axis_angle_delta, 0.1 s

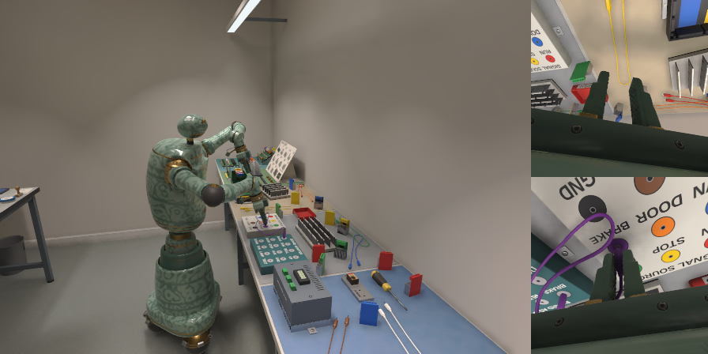R 512 -209 71, 31 1 -95, -2 100 1, 10. L 403 131 243, 31 -5 -95, 18 98 0, 26. Base. Camera 564 -1663 730, -3 96 -28, 100 3 -1

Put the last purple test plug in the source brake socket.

right position: 0.0 0.0 -1.8; rotation: -0.35 0.94 0.04 0.6; gripper: 0.0
left position: 0.0 0.0 0.0
base: 0.0 0.0 0.0
